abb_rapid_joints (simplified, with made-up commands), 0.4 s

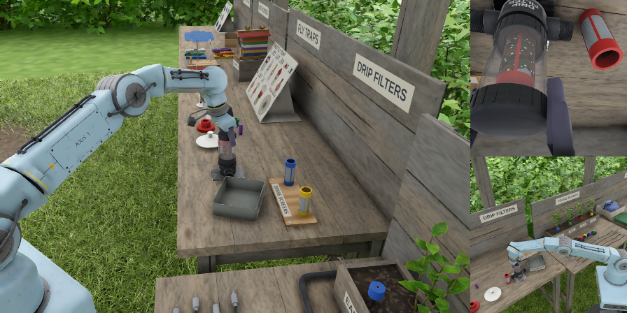R joints -9 66 -16 41 -12 75 5, 802 30 135, 19 -10 -98, 43 90 -1, 57. Torso joints 575. Camera -60 -641 669, 71 51 -49, 59 -81 1
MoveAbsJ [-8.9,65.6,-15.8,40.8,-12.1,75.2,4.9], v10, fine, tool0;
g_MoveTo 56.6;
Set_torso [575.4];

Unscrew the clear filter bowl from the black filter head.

MoveAbsJ [-1.9,59.3,-0.4,53.0,-13.8,65.9,-37.1], v200, fine, tool0;
g_MoveTo 46.7;
